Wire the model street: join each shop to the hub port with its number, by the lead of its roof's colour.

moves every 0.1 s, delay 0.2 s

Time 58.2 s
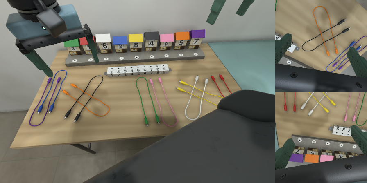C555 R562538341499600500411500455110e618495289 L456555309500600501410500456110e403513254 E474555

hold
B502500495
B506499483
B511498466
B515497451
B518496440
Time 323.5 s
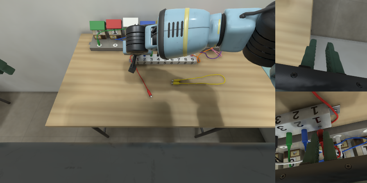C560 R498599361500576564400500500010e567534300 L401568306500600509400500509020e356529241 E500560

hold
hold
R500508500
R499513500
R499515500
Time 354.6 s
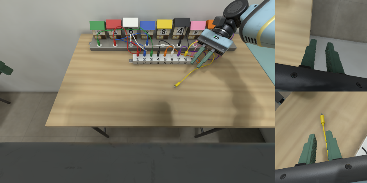C560 R557593334445564447431500572020e604541289 L401567305500600509400500508020e356527239 E500560

hold
hold
R492503493500501500504e506497497
R483505486e510494494
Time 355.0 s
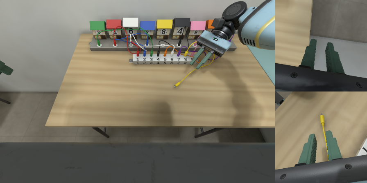C560 R557593334445564447431500572020e604541289 L401567305500600509400500508020e356527239 E500560

R478506481500502500500
R476508480500503500500
R477514481
R481519484500502500500
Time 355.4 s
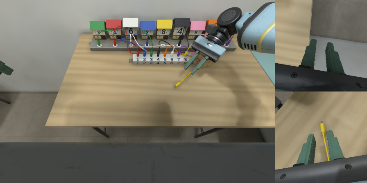C560 R549596326443564449433500574024e609540286 L401567305501600509400500508020e356527240 E500560

R489521490
R496522496
R498519499
R499513499
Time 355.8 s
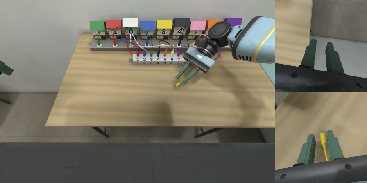C560 R543605322442564450435500576024e610544285 L401567305500600509400500508020e356527240 E500560

R499506499
R500502500
hold
hold
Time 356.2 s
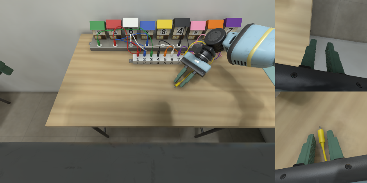C560 R543608321442564450434500575023e609546285 L401567305500600509400500508020e356527240 E500560

R500500500500500500476
hold
hold
hold
hold
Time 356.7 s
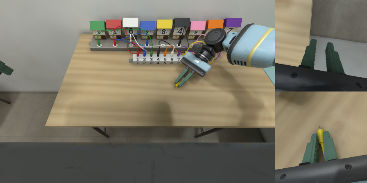C560 R543608321442564450434500575010e609546285 L401567305500600509400500508020e356527240 E500560

hold
R500486501e501491501
R499471503501499499500e503481499
R499464508504497495500e498476503
R498467513507494492500e491474506
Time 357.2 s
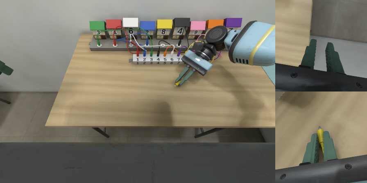C560 R543602322443565450434500575010e610542285 L401567305500600509400500508020e356527239 E500560

R497477517510492490500
R498487519511491489500
R498492519511491489500
R498492520512491489500
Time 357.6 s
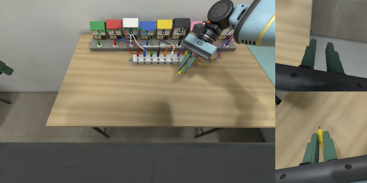C560 R542592329458579454426500568010e604533289 L401567305500600509400500508020e356527240 E500560

R498493520513491490500
R498492520513491490500
R497492520513491491500
R497492521513491491500
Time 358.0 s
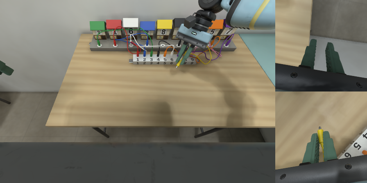C560 R541589337477591466418500557010e596527292 L401567305500600509400500508020e356527240 E500560

R498493521514491492500e486485503
R497494521514492492500e487484501
R497495521515492493500
R497496521515491493500
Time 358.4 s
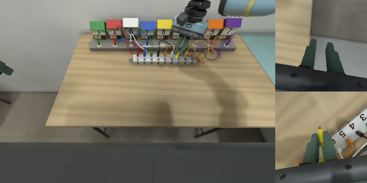C560 R540585346492598484411501546010e590520294 L401567305500600509400500508020e356527240 E500560

R497497521514491494500
R496497522515491494500
R496498522515491495500
R495498522515491495500
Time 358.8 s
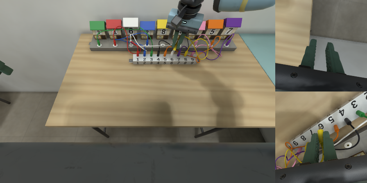C560 R538584356502600506406500534010e586517294 L401567305500600509400500508020e356527239 E500560

R495497522516492496500
R495497522516492496500e498493498
R496497522516491496500e497493499
R495497522516491497500
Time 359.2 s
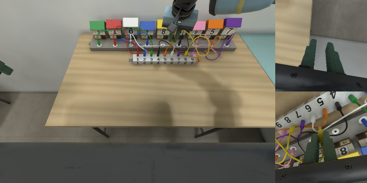C560 R536583366507595530402500521010e584515294 L401567305500600509400500508020e356527240 E500560

R494497521516491498500
R494498521516491498500
R494506522515492499500
R495516521514492500500
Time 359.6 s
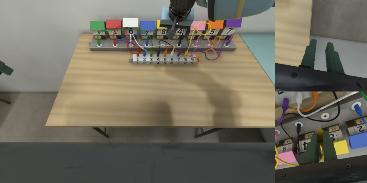C560 R533582375504585552400501508010e584514294 L401567305500600509400500508020e356527240 E500560

R497525514509495500500e497513504
R499528507504498500500
R499518502
R500506500
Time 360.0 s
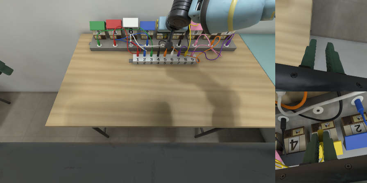C560 R532591381500577564400500500010e583520296 L401567305500600509400500508020e356527239 E500560

hold
hold
R500504500
R500508500
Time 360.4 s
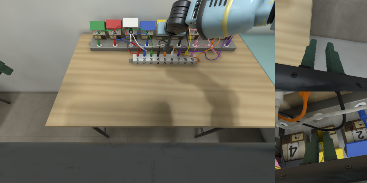C560 R532593381500577564400500500010e583521296 L401567305500600509400500508020e356527240 E500560

R500511500
R500512500
R500511499e502513502
R500509500e505513500
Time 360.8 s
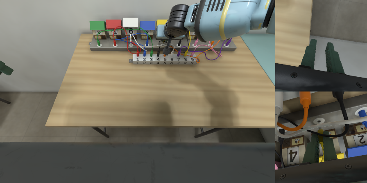C560 R531597381500577564400500500010e582524297 L401567305500600509400500508020e356527239 E500560

R501508500
R501507500501500500500
hold
hold
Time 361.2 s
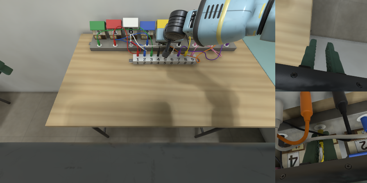C560 R531599381500576565400500500010e584528297 L401567305500600509400500508020e356527240 E500560

hold
R501510501
R501514501
R501518500
R501521500
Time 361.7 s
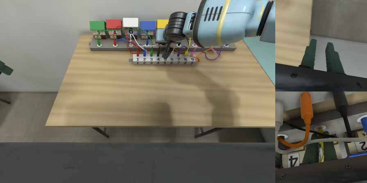C560 R532600382500576565400500500010e584528298 L401567305501600509400500508020e356527240 E500560

hold
hold
R501512500
R501507500
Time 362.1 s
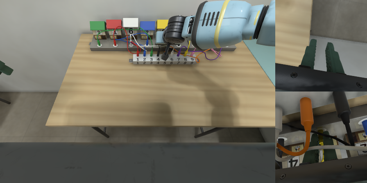C560 R531601382500575567400500500010e584530298 L401567305501600509400500508020e356527240 E500560

R501503500
R501498500
hold
R500497500
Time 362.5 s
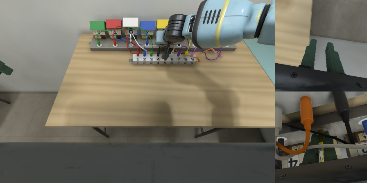C560 R531601381500576565400500500010e584529297 L401567305501600509400500508020e356527239 E500560

hold
hold
R500500500
hold
hold
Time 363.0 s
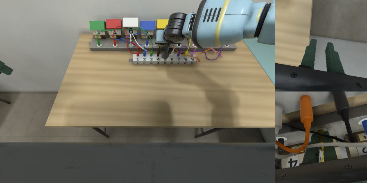C560 R531601381500577564400500500010e584529297 L401567305500600509400500508020e356527239 E500560

hold
R500500500500500500510
hold
hold
hold
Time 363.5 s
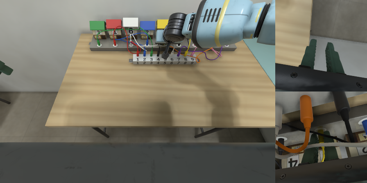C560 R531601382500577564400500500020e584529297 L401567305500600509400500508020e356527239 E500560

hold
R500500499
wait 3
R500490489500500499504
R500479478
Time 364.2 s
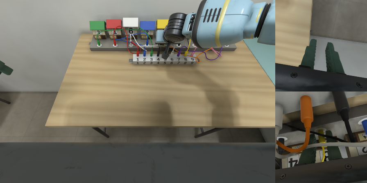C560 R531601381500577564400500500020e584529297 L401567305500600509400500508020e356527239 E500560

R500468474
R501462474499500500500e517471488
R504459474498500500500e517469486
R510462473496500500500e521472483
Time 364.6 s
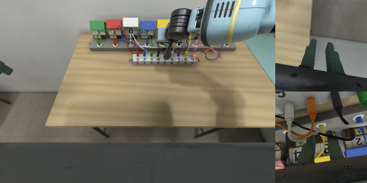C560 R532590372500576565400501500024e591519293 L401567305501600509400500508020e356527240 E500560

R520472470494499501500
R530483467491499500500
R536491465489499500500e539498475
R537494465489499500500e540506474
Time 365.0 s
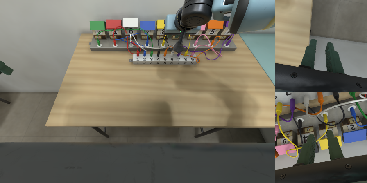C560 R538576360500580559400500499024e603510285 L401567305501600509400500508020e356527240 E500560

R538496464489499500500e537507473
R538495464489498500500e537509470
R538495465489498500500e533513471
R538495465489499500500
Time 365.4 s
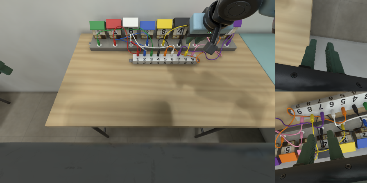C560 R554573344499589547400501497024e619513273 L401567305501600509400500508020e356527239 E500560

R538495464489499500500
R538495464489499499500e525514469
R538495464488499499500e523518470
R538495464488499500500e519518471
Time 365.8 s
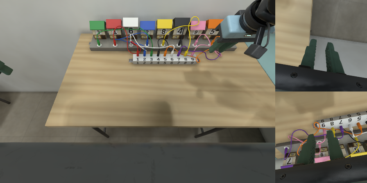C560 R571570329499595533400500495024e632518259 L401567305501600509400500508020e356527239 E500560

R538494464489499500500
R537494465489498499500
R532495470491498499500
R525496477492499499500
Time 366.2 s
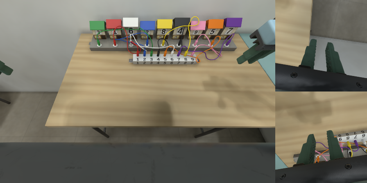C560 R587567313499599517400500493024e640525245 L401567305501600509400500508020e356527239 E500560

R515498487
R505500496
hold
hold
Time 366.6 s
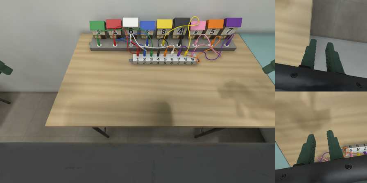C560 R596566305500600509400501491024e642527240 L401567305501600509400500508020e356527239 E500560

hold
hold
hold
R500500500
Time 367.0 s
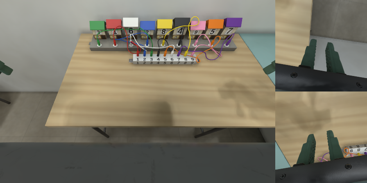C560 R596566305500600508400501491024e642527240 L401567305500600509400500508020e356527239 E500560

hold
hold
hold
hold
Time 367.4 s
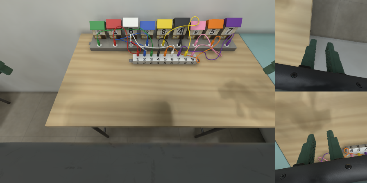C560 R596566305500600508400501491024e642527240 L401567305500600509400500508020e356527239 E500560

done
